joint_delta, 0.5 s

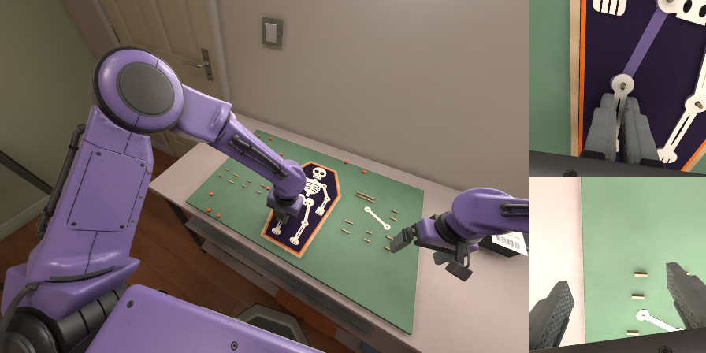R joints 162 24 -3 127 -25 -44 31, 399 -304 898, 0 0 -100, 0 100 0, 94. L joints 130 3 35 107 -35 -46 -116, 434 53 829, 0 0 -100, -18 -98 0, 11. Torso joints 699. Base. Head 16 50. Camera 124 22 1410, 61 18 -77, 28 -96 0

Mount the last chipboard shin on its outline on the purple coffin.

R397519582402474463403442 L499501499500499500499511 B500500500
